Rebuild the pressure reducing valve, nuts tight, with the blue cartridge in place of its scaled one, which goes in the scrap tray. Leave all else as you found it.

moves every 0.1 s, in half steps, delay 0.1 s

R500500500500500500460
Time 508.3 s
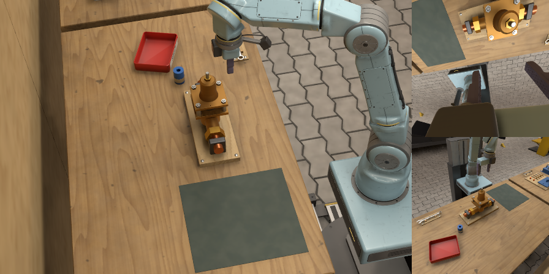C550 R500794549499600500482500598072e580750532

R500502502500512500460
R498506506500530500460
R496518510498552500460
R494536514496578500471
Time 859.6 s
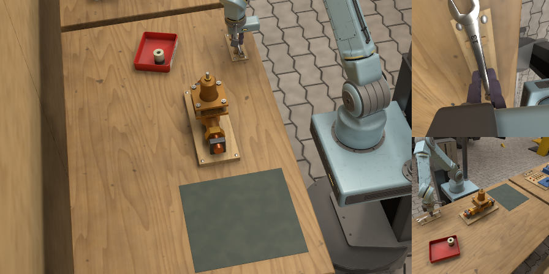C550 R507863650499600505599500516012e571766626

R500502500
hold
hold
hold
R500504500
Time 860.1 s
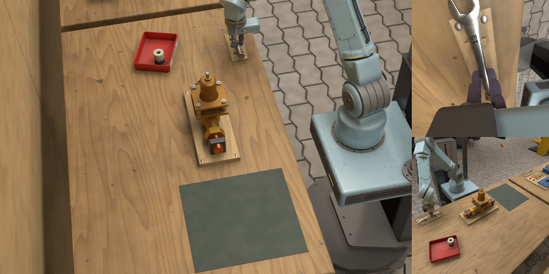C550 R507863650499600505599500516012e571766626

R500510500
R500512500
R500510500498502498500
hold
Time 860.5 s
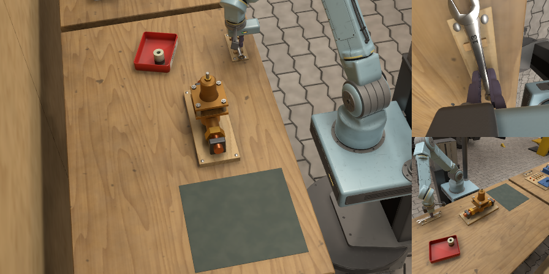C550 R507865650499600505599500516012e570767627

R500502500500500500500
hold
hold
R500502500500500500512
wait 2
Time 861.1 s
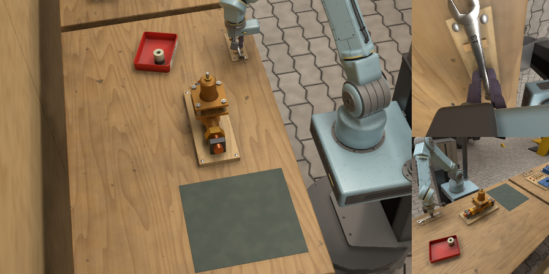C550 R507866650499600504599500516014e570767627

hold
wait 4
R498498498
R494492498500500500540
R496476500500500500540
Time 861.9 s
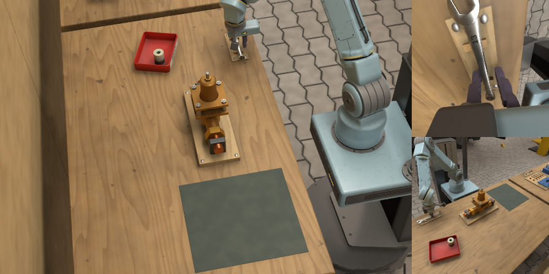C550 R506865650499600505599500516024e570767627

R498458500500500500540e516488490
R500432500500500500537
R500410500
R500402500
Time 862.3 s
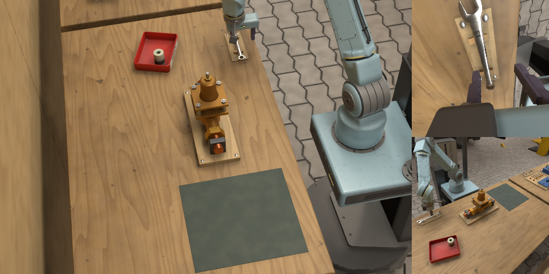C550 R506854650499600505599500516069e574762622

R500410500
R500436500
R500462500e510494494
R498484502
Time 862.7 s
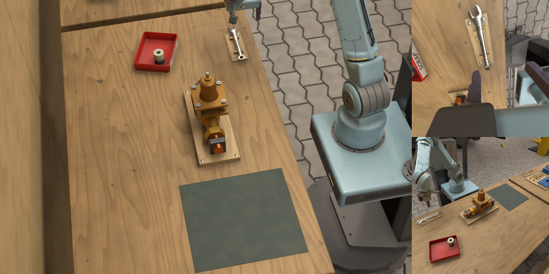C550 R506837650499600505599500516072e577758617

R500496502
hold
hold
hold
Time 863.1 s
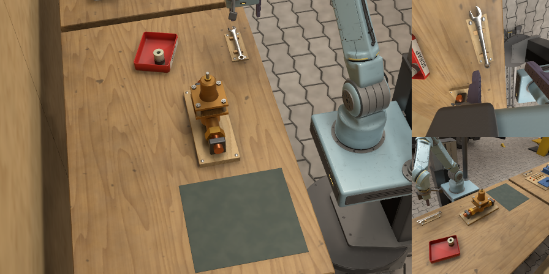C550 R506835650499600505599500516072e577758617

hold
hold
hold
hold
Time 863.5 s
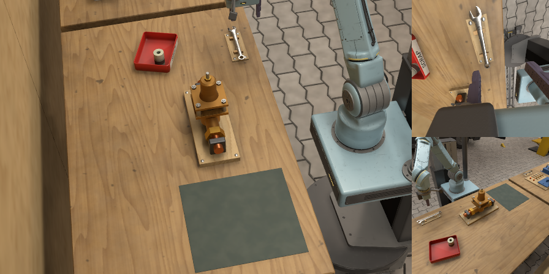C550 R506835650499600505599500516072e577759617

hold
hold
hold
hold
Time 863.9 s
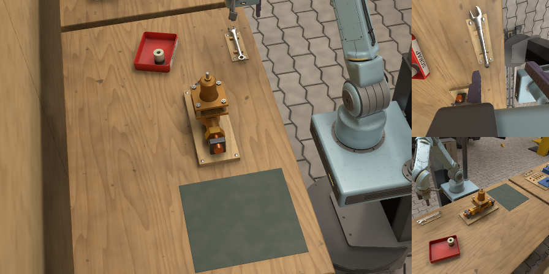C550 R506835650499600505599500516072e577759617

done
